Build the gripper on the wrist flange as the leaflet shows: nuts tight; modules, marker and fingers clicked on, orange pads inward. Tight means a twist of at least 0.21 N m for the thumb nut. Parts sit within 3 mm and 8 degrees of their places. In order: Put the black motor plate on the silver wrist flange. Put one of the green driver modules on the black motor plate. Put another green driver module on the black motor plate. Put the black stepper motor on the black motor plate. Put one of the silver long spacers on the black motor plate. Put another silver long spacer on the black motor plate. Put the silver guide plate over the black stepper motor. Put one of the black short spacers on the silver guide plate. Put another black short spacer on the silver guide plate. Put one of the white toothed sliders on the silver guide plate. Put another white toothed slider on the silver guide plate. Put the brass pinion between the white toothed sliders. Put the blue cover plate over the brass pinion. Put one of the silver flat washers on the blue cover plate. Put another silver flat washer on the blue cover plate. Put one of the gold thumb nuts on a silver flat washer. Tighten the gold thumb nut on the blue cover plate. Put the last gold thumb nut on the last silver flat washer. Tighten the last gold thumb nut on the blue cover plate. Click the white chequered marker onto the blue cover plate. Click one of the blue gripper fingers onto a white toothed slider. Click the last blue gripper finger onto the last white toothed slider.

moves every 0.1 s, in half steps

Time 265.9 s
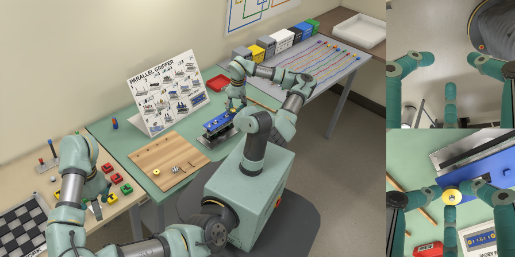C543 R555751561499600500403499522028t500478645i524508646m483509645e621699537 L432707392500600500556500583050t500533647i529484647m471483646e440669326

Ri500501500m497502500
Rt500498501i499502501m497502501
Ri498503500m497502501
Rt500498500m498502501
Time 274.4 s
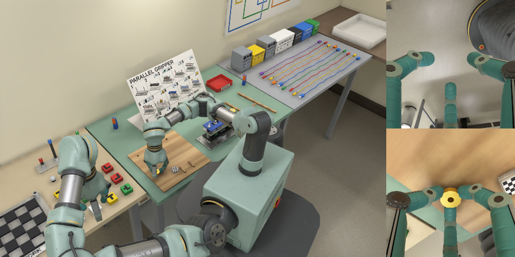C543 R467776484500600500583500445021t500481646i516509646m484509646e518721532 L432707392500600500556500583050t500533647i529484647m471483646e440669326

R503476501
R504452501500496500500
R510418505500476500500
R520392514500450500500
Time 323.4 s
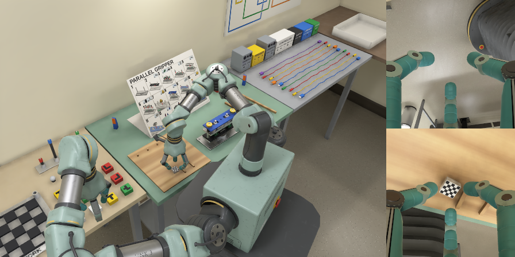C543 R487770489500600500586500551040t500472647i525514647m476514647e531692540 L432707392500600500556500583050t500533647i529484647m471483646e440669326

R503546497
R504538499
hold
R502512499
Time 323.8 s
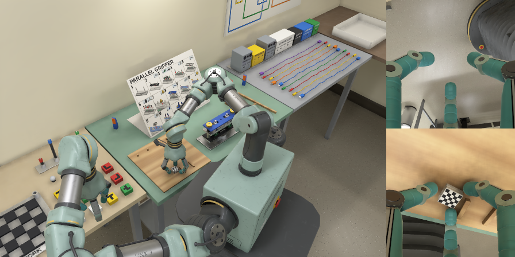C543 R487776489500600500586500551040t500472647i525514647m476514647e530696540 L432707392500600500556500583050t500533647i529484647m471483646e440669326

R502504499
hold
Rt500499500
hold
Rt500505500i496498500m504497500
hold
Rt500506500m504497500
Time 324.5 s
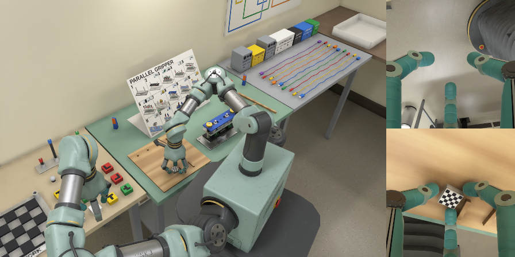C543 R487776489500600500586500551035t500475647i523513647m478513647e530696540 L432707392500600500556500583050t500533647i529484647m471483646e440669326

Rt500506500i496497500m505497500
Rt500506500i496497500
Rt500506500i496497500m505497500
Ri499500500m500500499
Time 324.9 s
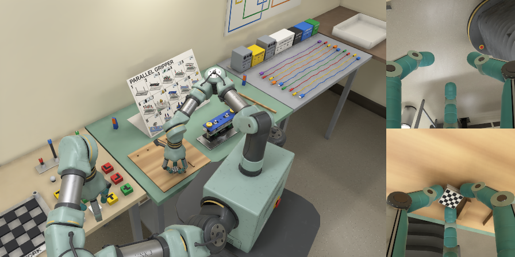C543 R487776489500600500586500551027t500480647i520511647m481511647e530696540 L432707392500600500556500583050t500533647i529484647m471483646e440669326

Rt500505498i493496497m507496497
Rt500510495i487493493m513493493
R504498501t500513493i482490491m518490491
R504482501
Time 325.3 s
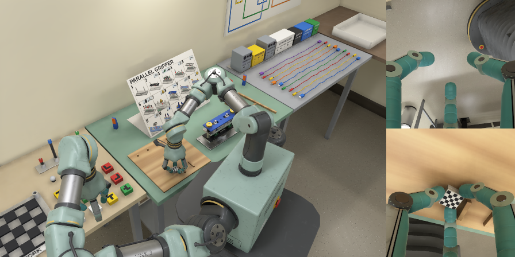C543 R487776489500600500586500551024t500483646i519510646m482510646e530696540 L431707392500600500556500583050t500533647i529484647m471483646e440669326

R504458501500502500500
R506424504500514500500t500510495
R511396509500528500500
R526374527500546500500
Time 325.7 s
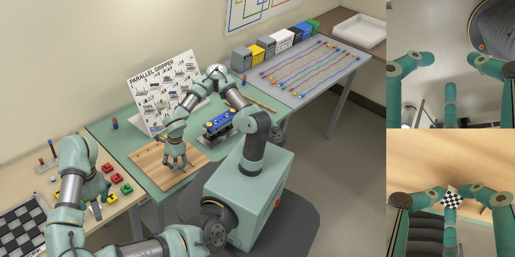C543 R487768489500600500588500547023t500483646i519510646m482510646e532691541 L432707392500600500556500583050t500533647i529484647m471483646e440669326

R545364546500560500500
R570372573500568500500
R590390596500572500500
R605418614500574500500
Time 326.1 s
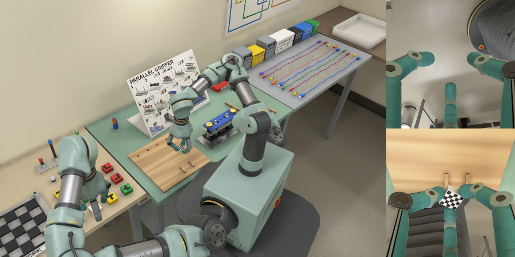C543 R495749498500600500599500516023t500483646i519510646m482510646e547682544 L432707392500600500556500583050t500533647i529484647m471483646e440669326

R615442623500574500500i483492492m517493492
R621466630499576498500e683514515
R624480633499574498500
R624490633499574498500
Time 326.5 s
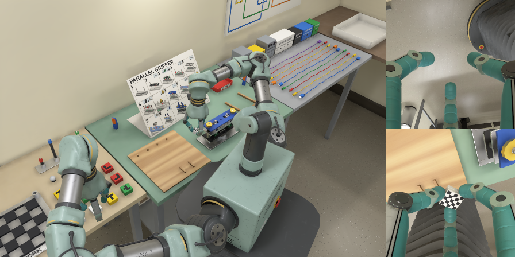C543 R512742517500600500598500478023t500483646i519510646m482510646e575682548 L432707392500600500556500583050t500533647i529484647m471483646e440669326

R624496633501574497500
R617504625501570497500
R608510617501566497500
R593520599502558499500
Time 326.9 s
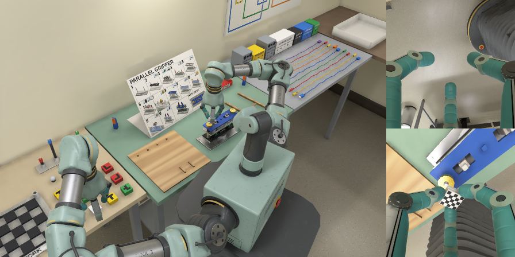C543 R529742536500600499583500444023t500483646i519510646m482510646e598691546 L432707392500600500556500583050t500533647i529484647m471483646e440669326

R577528583502548499500
R554536559502538499500i482493491
R535538539501528497500
R519528519
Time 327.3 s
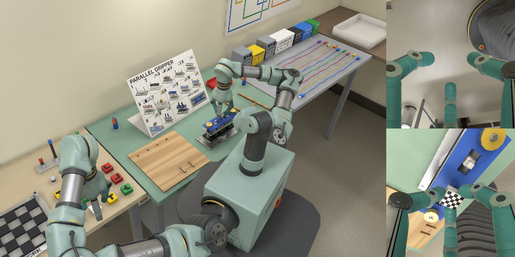C543 R539747547499600499568500427023t500484646i518511646m482510646e608698543 L432707393500600500556500583050t500533647i529484647m471483646e440669326

R509516507
hold
Rm518493491
hold
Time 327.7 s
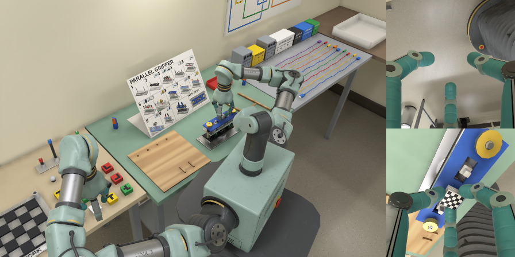C543 R540749549500600499566499424023t500484645i518511646m482510646e609699543 L432707392500600500556500583050t500533647i529484647m471483646e440669326

hold
hold
hold
R501498496
hold
hold
R499496498
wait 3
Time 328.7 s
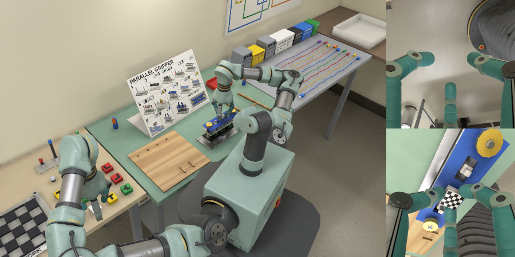C543 R539749548500600500566499425023t500484645i518511646m482510646e609699543 L432707392500600500556500583050t500533647i529484647m471483646e440669326

R501498497
R502500499
R502504499502502499500t500509496i481493491m519494491
R502508499
R502512499
R501514497
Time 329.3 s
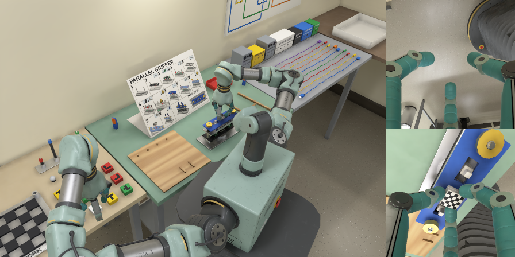C543 R539750549501600500565500424023t500484645i519511646m482511646e609699543 L432707392500600500556500583050t500533647i529484647m471483646e440669326

R501514497
R501514497
R501510497
R502510499
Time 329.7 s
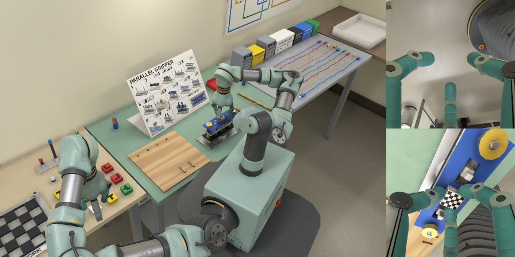C543 R539753548501600500565500424023t500484645i519511646m482511646e609699543 L432707392500600500556500583050t500533647i529484647m471483646e440669326

hold
hold
R502498499
Rt500508497i481494491m518494492
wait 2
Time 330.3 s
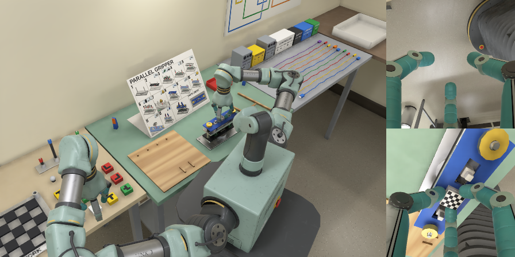C543 R539753548501600500565500424023t500484646i518511646m482511646e609700543 L432707392500600500556500583050t500533647i529484647m471483646e440669326

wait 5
Rt500504498i488496495m511496495
Rt500501499i498499499m502499499
Rt500499500i501501500m499501500
Rt500498500i502501500m498501500
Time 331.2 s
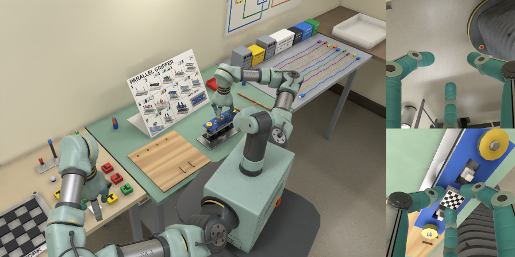C543 R539753548501600500565500424026t500483646i520512646m481511646e609700543 L432707392500600500556500583050t500533647i529484647m471483646e440669326

Rt500496500i503502500m497502500
Rt500492500i504502500m496503500
Ri505503500m495503500
Rm495503501
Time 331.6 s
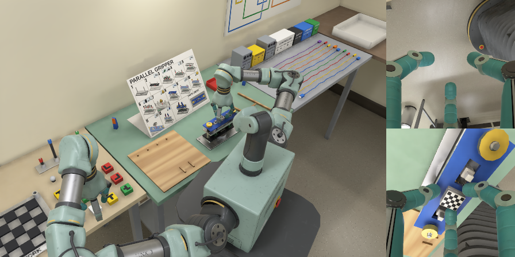C543 R539753549501600500565500424036t500475646i524514646m477514646e609700543 L432707392500600500556500583050t500533647i529484647m471483646e440669326

R501492497t500498501i504502501m495502501
R501480497501500502500
R501470497i501500500
R502466495i497498500m502499500
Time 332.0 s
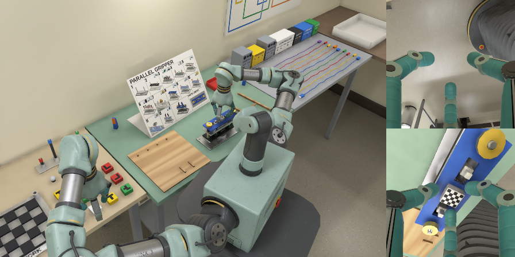C543 R539750548500600500565500424042t500474647i526515647m474515647e609699543 L432707393500600500556500583050t500533647i529484647m471483646e440669326

R504472494
R504482494m503498500
hold
hold
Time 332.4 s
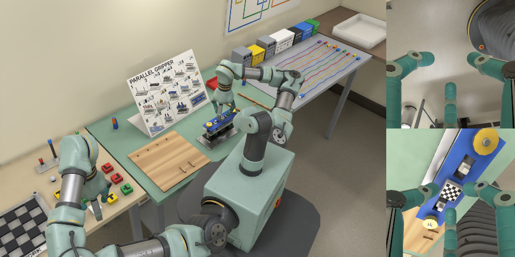C543 R540748548500600500565500424037t500474647i523513647m477513647e609699543 L432707392500600500556500583050t500533647i529484647m471483646e440669326

R501496497
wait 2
Rt500506500i495498500m505498500
hold
Rt500506500i495497500m505497500
Rt500506500i495497500m505497500
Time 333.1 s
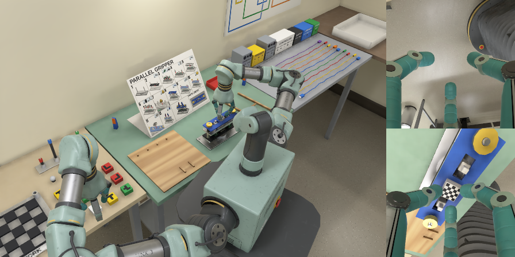C543 R540748548500600500565500424028t500479647i519512647m480512647e609699543 L432707392500600500556500583050t500533647i529484647m471483646e440669326

Rt500506500i496497500m504497500
Rt500506500i495497500m505497500
Rt500506500i495497500m505497500
Rt500506500i495497500m505497500
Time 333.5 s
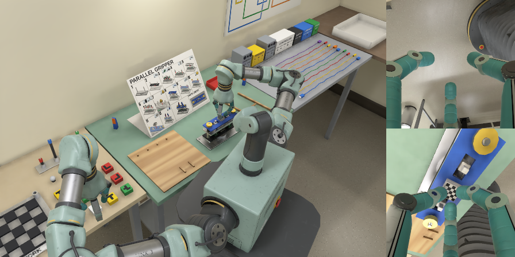C543 R540748548500600500565500424014t500487647i514508647m486508647e609699543 L432707392500600500556500583050t500533647i529484647m471483646e440669326

Rt500506500i495497500m505497500
Rt500506500i495497500m505497500
Rt500506500i495497500m505497500
Ri495497500m505497500
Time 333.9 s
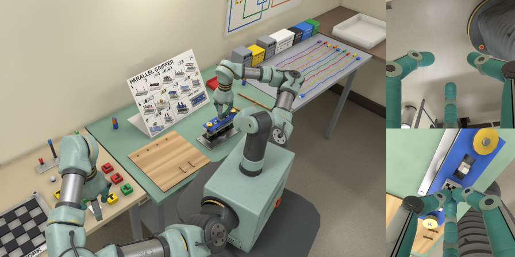C543 R540748548500600500565500424002t500493647i509505647m491505647e609699543 L432707392500600500556500583050t500533647i529484647m471483646e440669326

R501502497t500503499i497498499m503498499
R501510497t500511494i487492492m513492492
R501518497t500517490i480488486m520488486
R501520497t500527480i468481470m532481470
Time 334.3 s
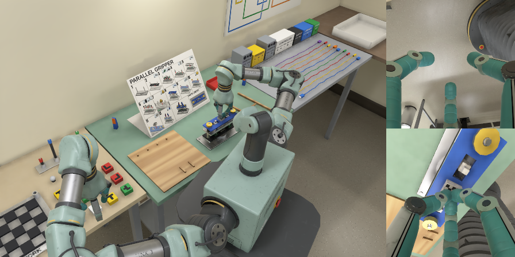C543 R540749548500600500565500424000t500495647i506504647m494504647e609699543 L432707392500600500556500583050t500533647i529484647m471483646e440669326

R501518497i468481471
R504518499
R504520499m530481472
hold
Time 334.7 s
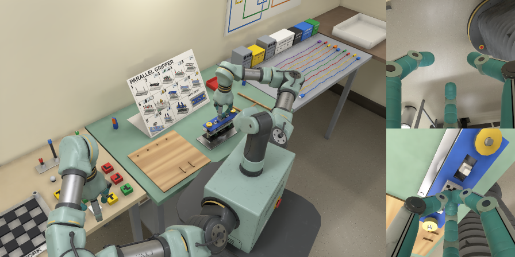C543 R539749548499600501565501424000t500496646i505504646m495504646e609699543 L432707392500600500556500583050t500533647i529484647m471483646e440669326

hold
hold
R504506499
R504494499
R504478499
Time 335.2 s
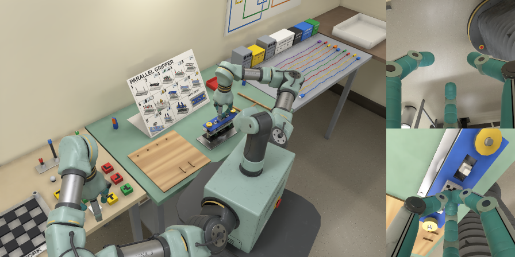C543 R540749548500600501565500424000t500496646i505504646m495504646e609699543 L432707392500600500556500583050t500533647i529484647m471483646e440669326

R504462499
R503452497
R503454497
R501466497
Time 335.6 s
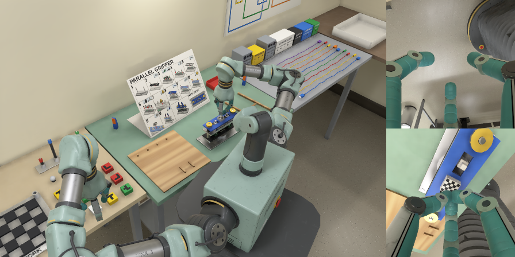C543 R540744548500600500565500424000t500496646i505504646m495504646e609698543 L432707392500600500556500583050t500533647i529484647m471483646e440669326

hold
hold
hold
hold
hold
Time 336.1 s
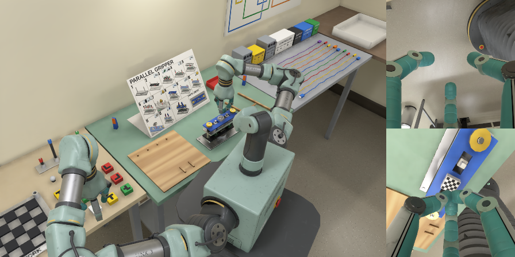C543 R540742548500600500565500424000t500496646i505504646m495504646e609697543 L432707393500600500556500583050t500533647i529484647m471483646e440669326

B500497500
R501498497 B498489500
B496477500
B495465500
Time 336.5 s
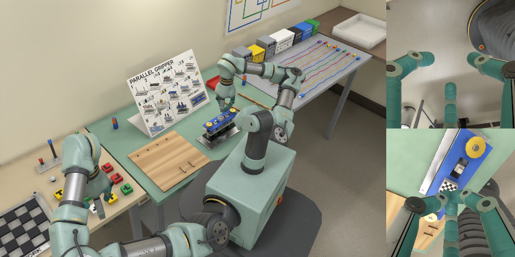C543 R543742551500600501565500424000t500496646i505504646m495504646e611697546 L435708395501600500556499583050t500533647i529484647m471483646e443669329

B493454499
B492444499
B491437499
B491434499
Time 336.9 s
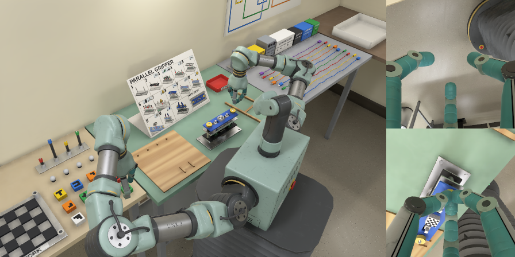C543 R560742569500600500565500424000t500496646i505504646m495504646e626698561 L451707414500600500556500583050t500533647i529484647m471483646e457669345

B490433499
B490434499
B490438499
B491445499
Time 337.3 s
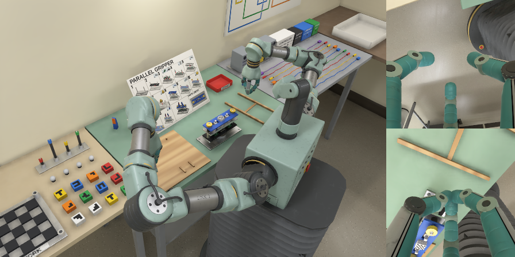C543 R578743588500600500565500424000t500496646i505504646m495504646e644697581 L469707434500600500557500582050t500533647i529484647m471483646e475669364

B493453499
B495464500
B497476500
B498489500
